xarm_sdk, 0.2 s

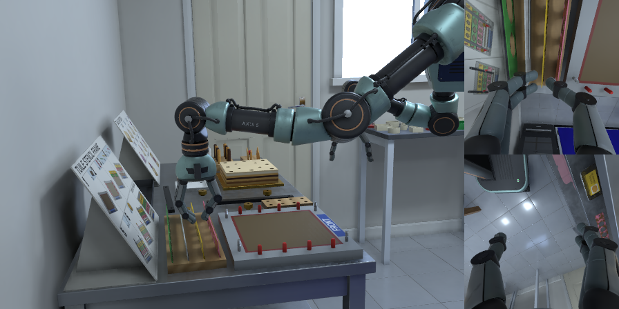R 345 -300 117, 1 0 -100, 100 3 1, 115, tips 0 -68 148, 12 64 149, -12 65 149. L 609 414 115, 4 -8 -100, -86 -51 0, 12, tips 0 15 145, 12 -14 146, -12 -14 146. Base. Camera 176 1298 450, 36 -91 -20, -93 -36 -3
right.set_servo_cartesian([345.4, -299.9, 117.2, 179.3, -0.2, 91.7])
right.set_gripper_position(778)
right.move_thumb(0.0, -67.9, 147.9)
right.move_index(11.5, 64.4, 149.1)
right.move_middle(-11.5, 64.7, 149.1)
left.set_servo_cartesian([608.9, 414.3, 114.6, 179.9, -5.0, -59.4])
left.set_gripper_position(79)
left.move_thumb(0.0, 15.0, 145.1)
left.move_index(11.5, -13.8, 146.2)
left.move_middle(-11.5, -13.8, 146.2)
base.move(0.0, 0.0, 0.0)

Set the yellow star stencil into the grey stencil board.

right.set_servo_cartesian([345.4, -299.9, 117.1, 179.3, -0.1, 91.7])
right.set_gripper_position(850)
right.move_thumb(0.0, -76.0, 145.0)
right.move_index(11.5, 74.4, 146.4)
right.move_middle(-11.5, 73.5, 146.4)
left.set_servo_cartesian([609.0, 414.6, 114.2, 179.9, -4.9, -59.4])
left.set_gripper_position(81)
left.move_thumb(0.0, 15.3, 145.2)
left.move_index(11.5, -14.2, 146.4)
left.move_middle(-11.5, -14.2, 146.4)
base.move(0.0, -0.1, 0.0)
